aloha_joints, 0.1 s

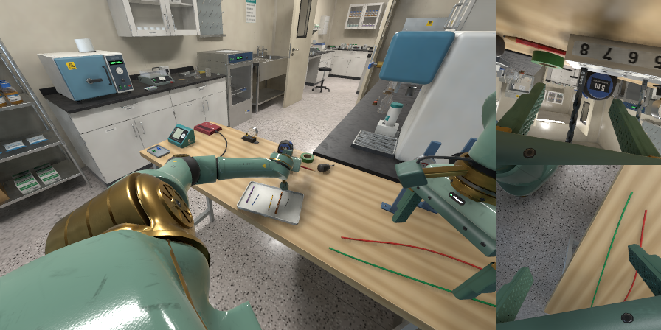R joints 120 -6 -97 74 -101 106 -110, 447 97 228, 0 0 -100, 43 90 0, 110. L joints 32 64 -34 91 18 -64 99, 588 585 66, 71 57 -41, -63 78 0, 74. Torso joints 300. Camera 123 78 502, 38 72 -57, 88 -47 0
[0.563, 1.112, -0.591, 1.587, 0.308, -1.114, 1.720, 0.67, 2.096, -0.104, -1.686, 1.295, -1.760, 1.854, -1.922, 1.00, 0.300]

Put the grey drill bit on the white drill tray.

[0.569, 1.110, -0.592, 1.576, 0.309, -1.106, 1.711, 0.64, 2.096, -0.104, -1.686, 1.294, -1.759, 1.855, -1.922, 1.00, 0.300]
